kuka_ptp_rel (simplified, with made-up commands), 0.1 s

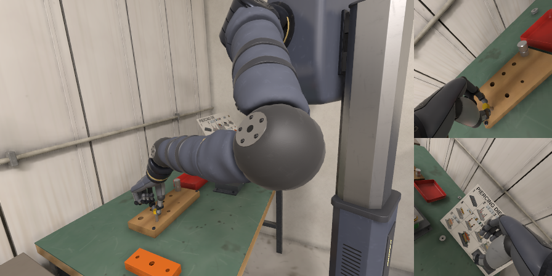R joints 78 71 -82 116 81 -52 6, 500 -251 1113, 0 -1 -100, 77 64 0, 39, tips 15 20 124, 21 74 125, 4 74 126, -12 75 122, -28 76 109. L joints -47 33 19 124 22 -47 26, 291 412 885, 0 0 -100, -97 -25 0, 3, tips 15 -33 124, 18 -58 126, 6 -44 69, -10 -40 61, -21 -39 56. Torso joints 844. Base. Camera -240 598 1206, 78 -59 -21, -62 -78 -8

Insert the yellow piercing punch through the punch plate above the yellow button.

L: GRIP(0.0)
L: SET_middle({middle_x 0.0, middle_y -0.1, middle_z -1.8})
L: SET_ring({ring_x 0.1, ring_y 0.3, ring_z -2.7})
L: SET_little({little_x -0.6, little_y 0.0, little_z -1.5})
